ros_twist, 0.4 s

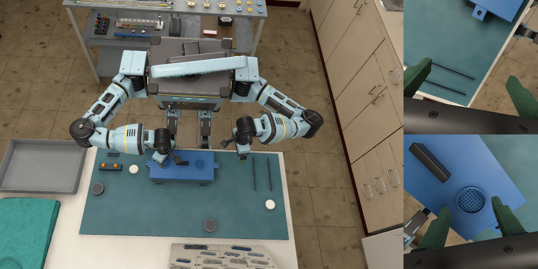R 366 -99 141, 0 1 -100, 88 -47 0, 59. L 347 226 228, 0 0 -100, -98 -19 0, 110. Base. Camera 892 14 1358, -48 4 -88, -2 100 5

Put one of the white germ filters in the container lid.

right_twist: {linear: {x: 0.004, y: -0.121, z: -0.017}, angular: {x: 0.01, y: 0.00, z: -0.67}}
right_gripper: {position: 0.059}
left_twist: {linear: {x: 0.000, y: 0.000, z: 0.000}, angular: {x: 0.00, y: 0.00, z: 0.00}}
left_gripper: {position: 0.110}
cmd_vel: {linear: {x: 0.000, y: 0.000}, angular: {z: 0.000}}
